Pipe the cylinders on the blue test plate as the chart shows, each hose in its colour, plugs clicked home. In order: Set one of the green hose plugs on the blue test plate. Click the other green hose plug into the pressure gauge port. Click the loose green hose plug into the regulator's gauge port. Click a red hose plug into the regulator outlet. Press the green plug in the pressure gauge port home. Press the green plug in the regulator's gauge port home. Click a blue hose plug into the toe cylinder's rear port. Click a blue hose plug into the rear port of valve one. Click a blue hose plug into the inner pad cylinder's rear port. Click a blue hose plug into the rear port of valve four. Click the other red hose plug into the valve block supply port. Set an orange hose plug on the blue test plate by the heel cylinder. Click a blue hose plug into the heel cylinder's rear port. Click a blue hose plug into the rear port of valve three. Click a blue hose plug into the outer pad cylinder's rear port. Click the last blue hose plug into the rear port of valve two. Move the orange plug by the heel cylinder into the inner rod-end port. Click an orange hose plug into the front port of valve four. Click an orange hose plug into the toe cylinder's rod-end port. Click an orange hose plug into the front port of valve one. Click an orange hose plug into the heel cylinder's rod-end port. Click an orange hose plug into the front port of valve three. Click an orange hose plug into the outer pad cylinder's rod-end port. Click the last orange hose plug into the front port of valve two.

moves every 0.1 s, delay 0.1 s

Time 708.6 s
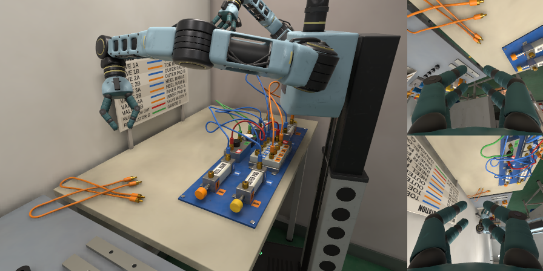C524 R519509533454577455570499429026t519479631i519521631m481521631r481479631e602513580 L446564417515591462591502540026t518521631i519479631m481479631r481521631e500511395

L551476497513453508500
L550476498511456509500
L548477499509461508500
L538481500507470506500
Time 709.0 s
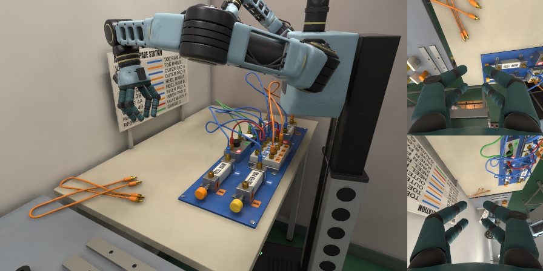C524 R520509533454577455570500429026t519479631i519521631m481521631r481479631e602513580 L462557417518597485560502580026t518521631i519479631m481479631r481521631e506506374

L528486500504480504500
L516492500502489502500
L508496500501494500500
hold
